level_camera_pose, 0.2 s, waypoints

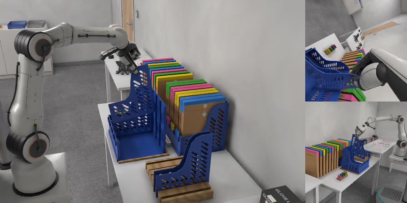R -93 511 1492, 48 86 19, -29 -5 96, 0, tips 21 56 176, 33 76 179, 9 77 178, -15 60 80, -31 60 72. Base. Camera 958, 0 42 91, 100 0 0
R477628623548586519471495596000t500500500i500500500m500500500r500500500l500500500 B500500500

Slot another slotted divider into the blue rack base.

R477630623548586519471495596000t503519494i497489496m499493496l501500500
